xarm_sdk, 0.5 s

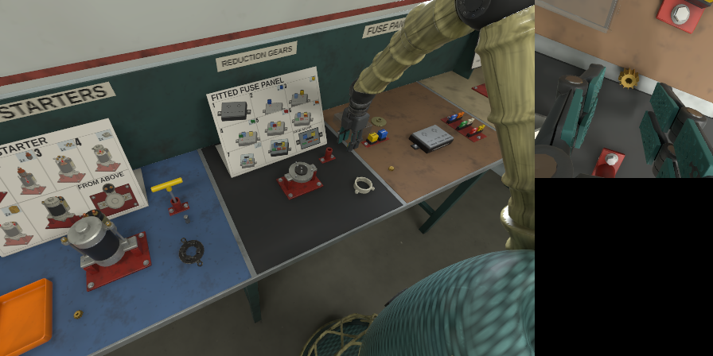R 703 -336 36, 0 -3 -100, -100 0 0, 46. Camera 204 326 730, 55 -32 -77, -51 -86 -1
arm.set_servo_cartesian([702.6, -335.5, 35.6, -179.8, -1.8, -90.0])
arm.set_gripper_position(349)

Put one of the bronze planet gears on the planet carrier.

arm.set_servo_cartesian([703.0, -335.9, 18.0, -179.8, -1.8, -91.5])
